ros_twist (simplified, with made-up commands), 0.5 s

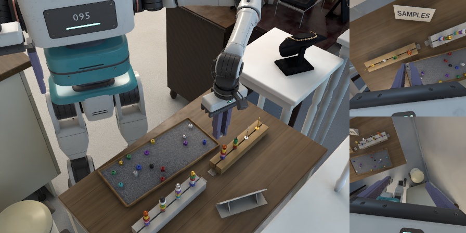R 426 -200 384, 0 0 -100, 0 -100 0, 128. L 462 331 105, 0 -1 -100, 25 -97 1, 17. Camera 1153 -35 966, -66 21 -72, 30 95 0

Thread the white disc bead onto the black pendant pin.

right_twist: {linear: {x: 0.000, y: 0.000, z: 0.000}, angular: {x: 0.00, y: 0.00, z: 0.00}}
right_gripper: {position: 0.128}
left_twist: {linear: {x: 0.029, y: 0.094, z: -0.002}, angular: {x: 0.00, y: 0.00, z: 0.41}}
left_gripper: {position: 0.011}
